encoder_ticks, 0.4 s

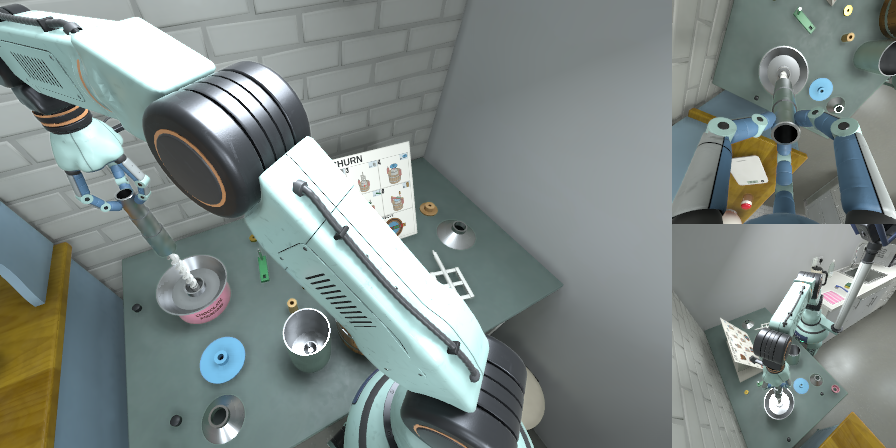R joints -22 38 52 -1 86 -146, 574 225 417, -1 0 -100, -98 21 1, 25, tips 0 -19 145, 18 11 145, -18 11 145. Torso joints 316. Base. Camera 29 162 804, 50 -40 -77, -62 -79 0
1800,2480,2639,2032,3032,385,25,0,-19,145,18,11,145,-18,11,145,316,0,0,2048

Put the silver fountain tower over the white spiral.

1804,2485,2709,2037,2958,383,10,0,10,126,-19,-9,114,19,-10,115,316,0,0,2048
